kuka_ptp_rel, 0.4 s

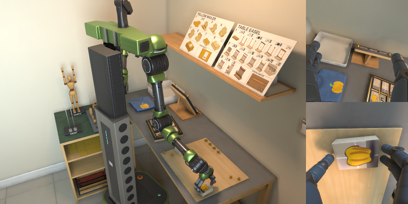R joints 96 3 78 41 -81 87, 109 -621 41, 0 0 -100, -98 18 0, 86, tips 0 -52 145, 12 51 146, -12 51 147. L joints 44 8 139 86 -112 83, 474 322 516, 82 -18 -55, -14 -98 11, 126, tips 0 75 145, 12 -74 147, -12 -74 147. Torso joints 746. Base. Camera -790 -1274 1268, 54 67 -50, 77 -64 -3

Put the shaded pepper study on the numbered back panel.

R: GRIP(65.3)
R: SET_thumb({thumb_x 0.0, thumb_y 12.8, thumb_z 0.0})
R: SET_index({index_x 0.0, index_y -11.8, index_z 0.0})
R: SET_middle({middle_x 0.0, middle_y -8.9, middle_z 0.0})
